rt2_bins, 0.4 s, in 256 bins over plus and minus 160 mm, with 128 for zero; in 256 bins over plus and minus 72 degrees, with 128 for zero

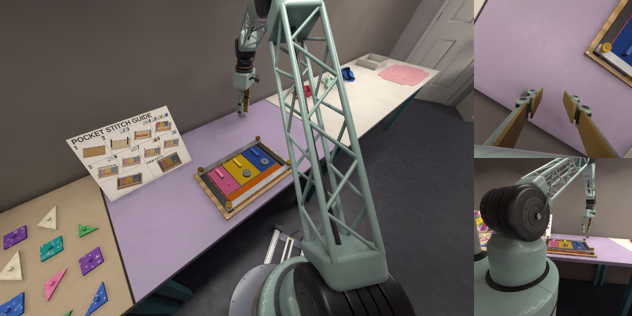R 959 -60 110, -3 0 -100, -77 63 2, 58. Base. Head -13 48. Camera 57 192 705, 66 -15 -74, -23 -97 0

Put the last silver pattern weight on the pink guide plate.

0 193 113 115 128 128 128 170 128 128 128 128 128
